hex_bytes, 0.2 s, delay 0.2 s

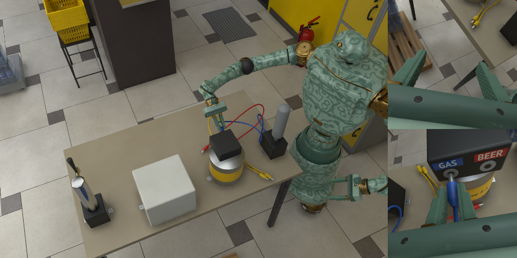R 98 1343 1055, 33 57 -75, -91 -1 -40, 16. L 583 1393 724, -79 57 22, 27 0 96, 78. Base. Camera 1564, -2 79 62, 100 3 0

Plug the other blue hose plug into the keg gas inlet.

84F7FE86E800800800FF98008008008008008004B17FF7FF7FC
